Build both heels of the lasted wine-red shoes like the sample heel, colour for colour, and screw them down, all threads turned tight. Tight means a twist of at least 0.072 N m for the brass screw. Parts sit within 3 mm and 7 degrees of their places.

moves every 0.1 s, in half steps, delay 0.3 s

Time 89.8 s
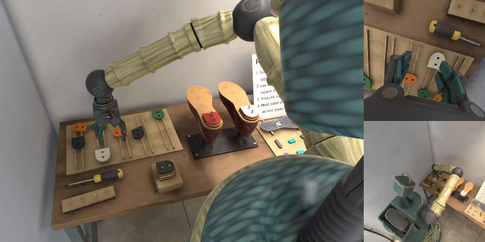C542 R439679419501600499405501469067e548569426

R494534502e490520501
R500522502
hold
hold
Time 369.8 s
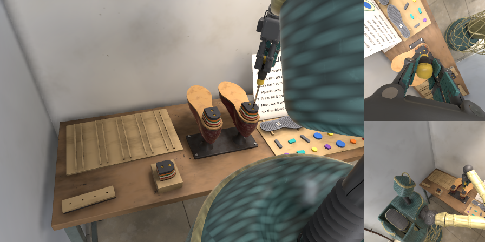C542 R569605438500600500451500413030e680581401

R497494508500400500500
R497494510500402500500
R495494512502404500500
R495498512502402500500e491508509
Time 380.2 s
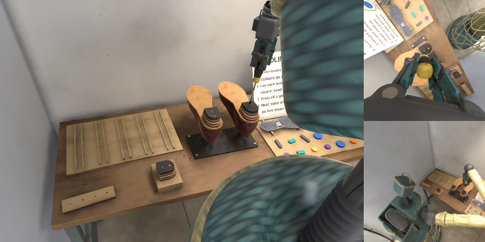C542 R568608443500600500436500423030e677582404

R500502502502602500500
R502502500502602500500e502496496
R502502500500600498500
R500502502500602498500
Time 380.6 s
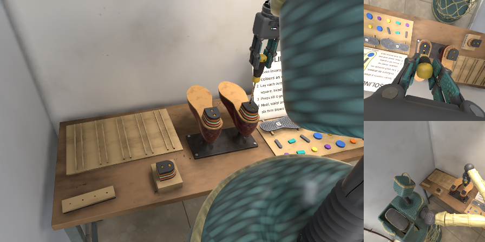C542 R567608444500600500400500490030e677580403

R500502500500602498500
R502502500500600498500e502494496
R502494500500568498500
R500486500500524498500
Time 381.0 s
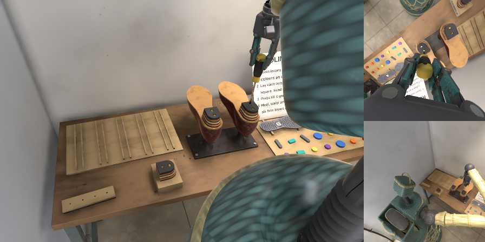C542 R567608444500600500422500562030e677578402

R498484498500468500500
R498490498500424500500e496506506
R498498498500404500500e495512508
R498502500498398500500
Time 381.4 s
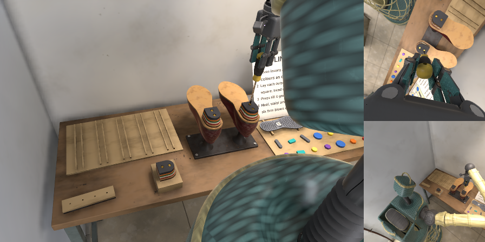C542 R568606444500600500449500586030e677576402

R498500500498398500500
R498496498500400500500e498510506
R498496496502400500500
R498500498500398500500
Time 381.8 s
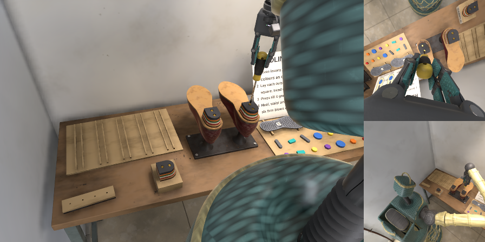C542 R568606444500600499405500530030e677578403

R498500498500404500500e498508504
R498498498500428500500
R500500498500452500500
R500498498500464500500
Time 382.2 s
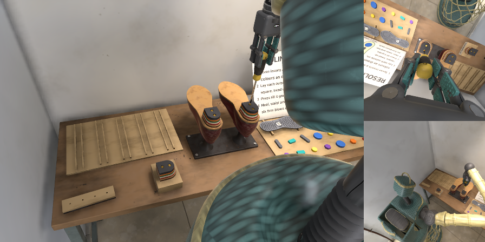C542 R567606444500600500411500455030e677579403

R498498498500466500500
R498498498500466500500
R498500500500468500500e498508504
R498500498500454500500
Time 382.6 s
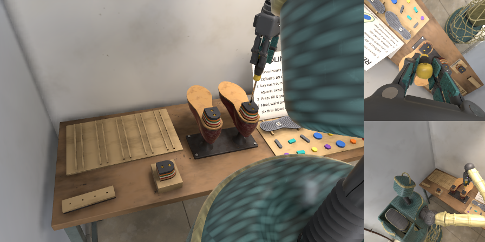C542 R568606444500600500434500425030e677580404

R500500498500426500500
R500498498500406500500e498508504
R500498498500400500500
R500500498500400500500
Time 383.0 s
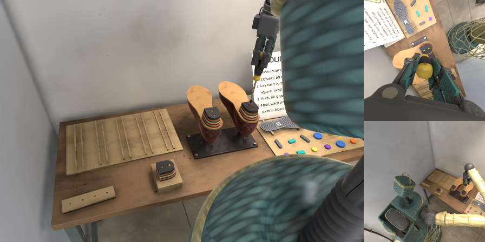C542 R567606444500600500463500407030e677581404

R500498498500398500500e498510504
R498498498500398500500
R498500500500400500500
R500498500500398500500e498510504
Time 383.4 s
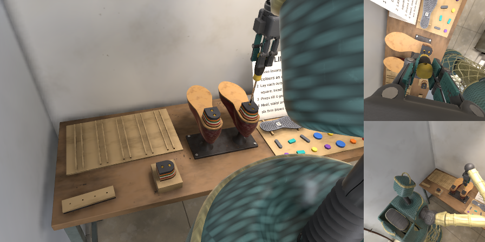C542 R568606444500600501537501407030e677583404

R500498498500398500500
R500500500500398500500
R500498500500398500500e496510506
R498498500500398500500
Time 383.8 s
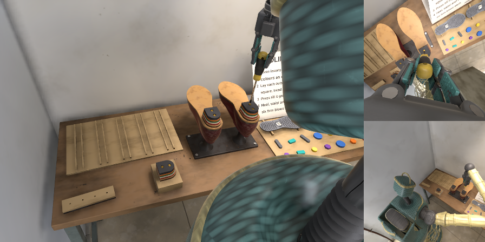C542 R568606444499600500592501460030e677585405

R498500500500412500500
R500500500500450500500
R500498498500484500500
hold
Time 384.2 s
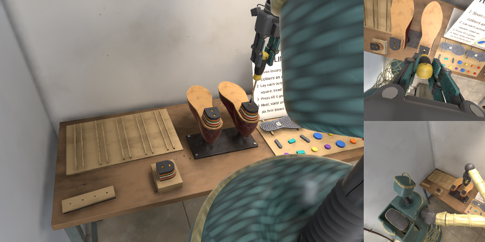C542 R568606444499600500594501535030e676587406

hold
R498508500
R498516502500506498500
R498512502500542500500
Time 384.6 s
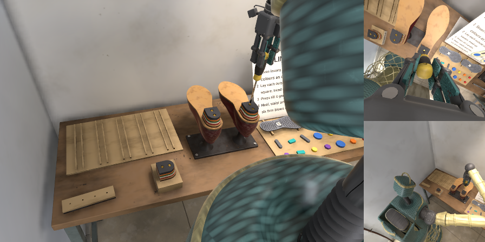C542 R568606444499600500588501548030e676587406

R498504500500582500500e502498498
R498502498502600500500
R498502498502602500500e502500498
R498502498502602500500
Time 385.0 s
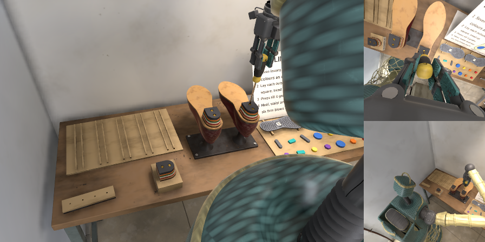C542 R568608444499600500596501527030e677587406

R498502500500602500500
R498502500500602500500
R498502498502602500500e500496498
R498502498502602498500
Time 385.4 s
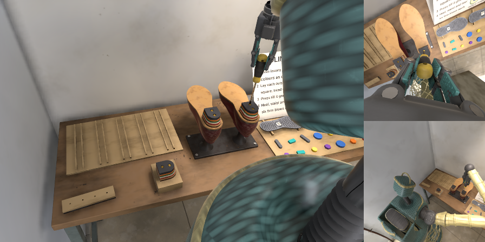C542 R568608444500600500587500451030e677586405

R498502500500600500500
R498502500500602500500e500494498
R498502500500602498500
R498502500500602498500
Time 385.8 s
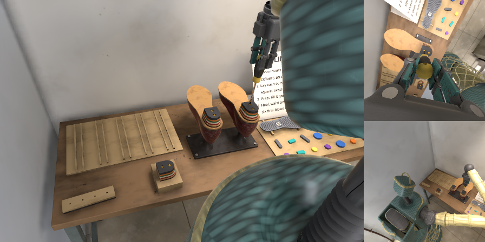C542 R568608444500600500528500404030e677584405

R498502500500602498500e502494498
R498502500502602498500
R498502500500602498500
R500502502500602500500e500494498
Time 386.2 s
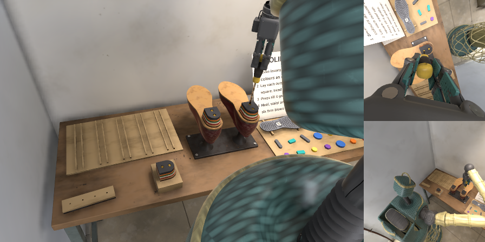C542 R567608444500600500453500412030e677582404

R500502500500588500500
R500502500500562500500
R500502500500540498500
R498502500500534498500
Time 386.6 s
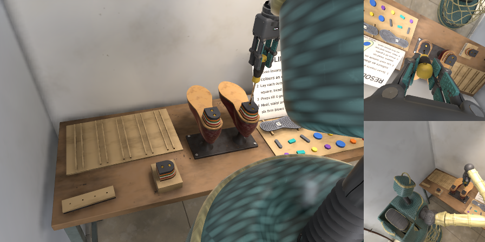C542 R567608444500600500405500469030e677581404

R500502500500534498500e498502502
R500502500500534498500
R500502500500534500500
R500502500500556498500
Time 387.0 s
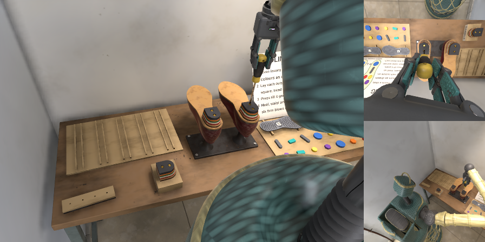C542 R567608444500600500400500502030e677579403

R500502500500584498500e502496498
R500502500500596498500
R502502500500600500500
R502498498500582500500
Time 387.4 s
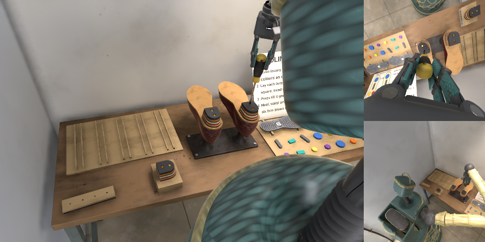C542 R567608444500600500408500540030e677579403

R500490498500542498500e500498500
R498484500500492498500
R498488500498440498500
R498494498498408500500
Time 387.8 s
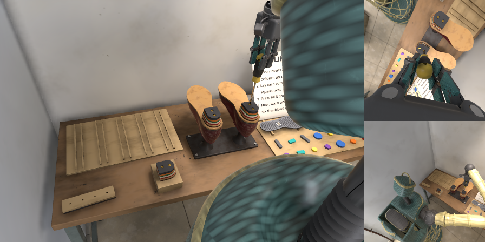C542 R568608444499600500451500587030e678577402

R498498498500402500500e500514506
R498500498500400500500
R498500500500398500500
R498498498500398500500
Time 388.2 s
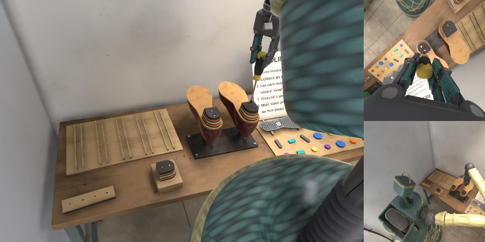C542 R568606444500600499416501554030e677577402

R498498496500400500500e498512506
R498498498500400500500
R498500500498398500500
R498500498498398500500e500510504
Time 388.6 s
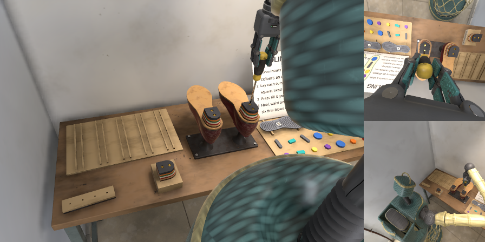C542 R567606444501600500402501480030e677579403

R498498496500398500500
R500498498500400500500
R500498498500398500500e502512502
R500500498500398500500
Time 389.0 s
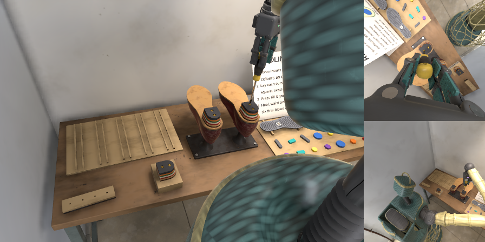C542 R567606444500600500444500417030e676581404

R500500498500398500500
R500498498500400500500e500512504
R498498498500398500500
R498500500500398500500
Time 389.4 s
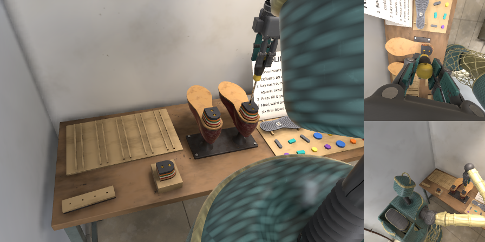C542 R568606444500600500519500402030e676583405

R500498500500398500500
R500498498500400500500e498512504
R500498500500398500500
R500500502498398500500
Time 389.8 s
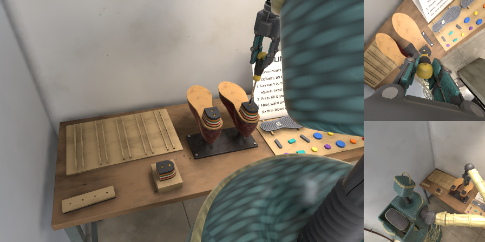C542 R568606444500600501582501443030e676585405

R500498500498398500500e498506504
R498500498500412500500
R498500498500450500500
hold
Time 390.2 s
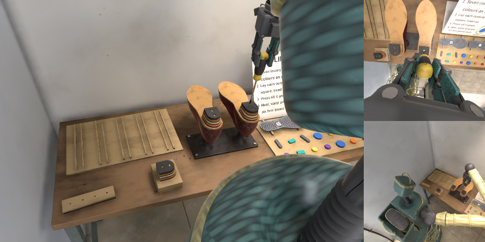C542 R568606444499600500598501518030e676587406

hold
R498500502
R498504504
R498510502
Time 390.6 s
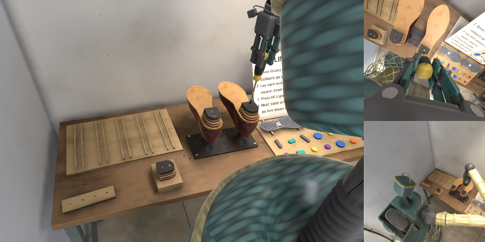C542 R568606444499600500588501547030e676588406

R498512500502506500500
R498508498502542500500e502502498
R498504498500582500500e502500498
R498502498500600500500
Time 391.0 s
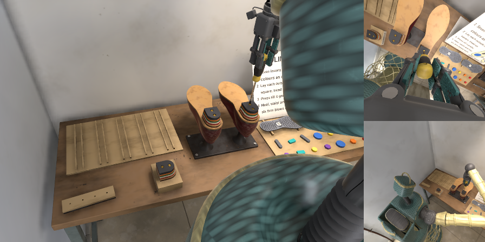C542 R568608445499600500588501547030e676588406

R500502498500602500500
R500502498500602500500e504498496
R498502498500602500500
R496502498500602500500
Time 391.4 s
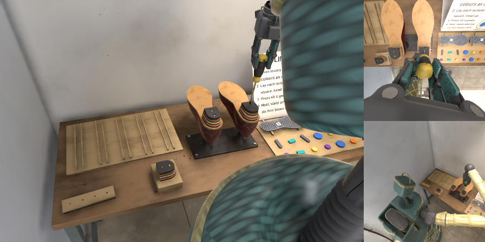C542 R568608444500600500599500489030e676587406

R496502498502602500500e500494498
R498502498502594500500
R498502500500568500500
R498502500500544500500
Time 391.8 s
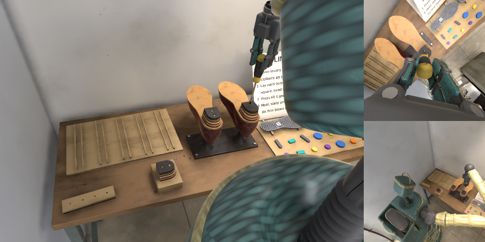C542 R568608444500600500563500422030e677585405

R498502500500536500500
R498502500500534500500
R498502500500532500500e502504500
R498502500502532500500
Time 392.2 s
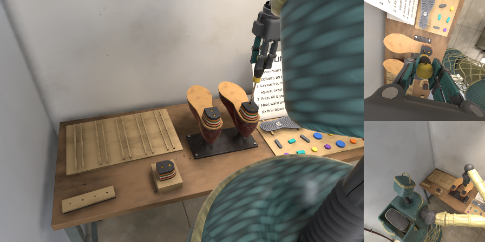C542 R568608444501600500520500402030e677584405

R498502500502550500500
R498502500502578500500e502498498
R498502502502596500500
R498502502500600500500
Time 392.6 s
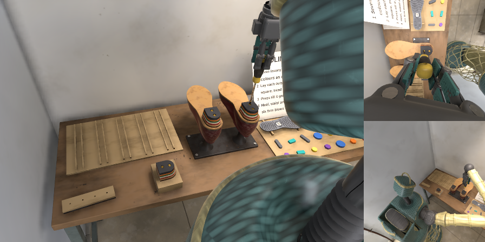C542 R567608444501600500493500400030e677584405

R498502502502600500500e500494498
R498502500502602500500
R498502502502602500500
R500502502502602500500e500496498
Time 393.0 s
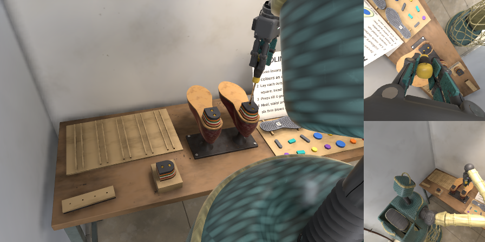C542 R567608444501600499429500429030e677582404

R500502502502602500500
R500502502500602500500
R500502500500600500500e502494496
R500502500502586498500
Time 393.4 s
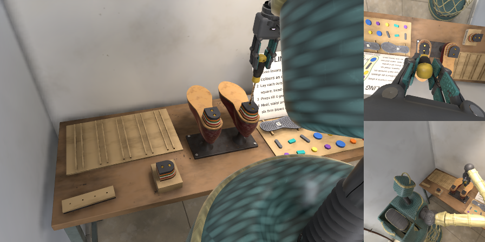C542 R567608444500600500400500500030e677581404

R500502500500558500500
R500502500500538500500
R500502500500534500500
R500502500500534500500
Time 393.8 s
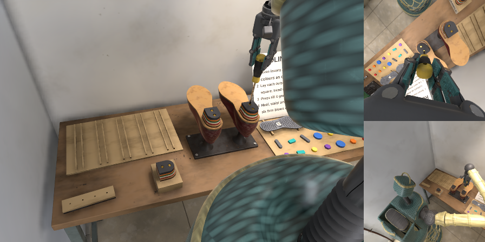C542 R567608444500600499422500563030e677579403

R500502500500534500500e500504500
R500502500500532500500
R498494500500520500500
R498486498500502500500
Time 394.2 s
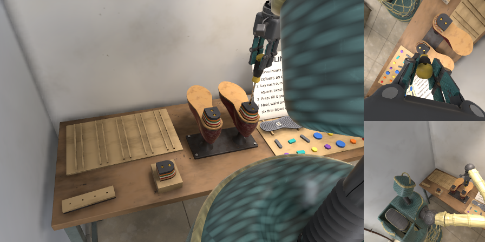C542 R567608444500600499442500582030e677578402

R498484498502460500500
R498492498502420500500e496506506
R498498498500402500500e495510508
R498500500498398500500
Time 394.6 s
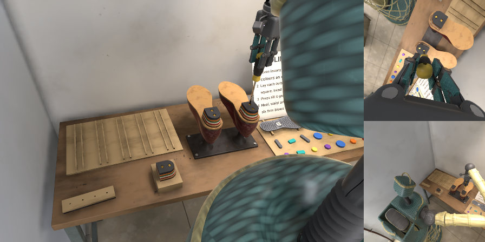C542 R567606445500600499448500585030e677578402

R498500500500400500500
R498498498500400500500e498512506
R498498496500400500500
R498500498500400500500
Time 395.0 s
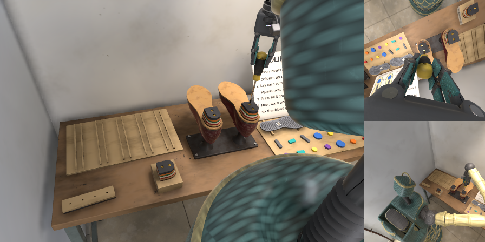C542 R567606445500600499404500528030e677579403

R498498498500398500500e500510504
R498498498500398500500
R498500498500400500500
R500498498500400500500e500508502
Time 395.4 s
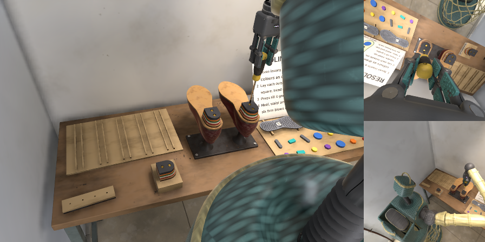C542 R567606444500600500412500453030e676580404

R500498496500398500500
R500500498500398500500
R500500498500398500500e500512504
R500498498500398500500
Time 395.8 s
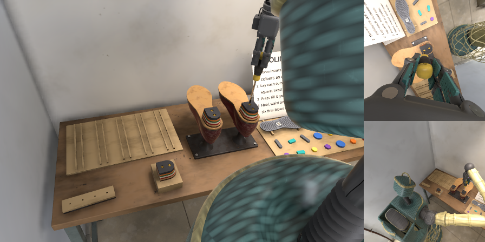C542 R567606444500600500470500405030e676582405

R500498500500398500500
R500498500500398500500e498510504
R498498498500400500500
R498500500500400500500
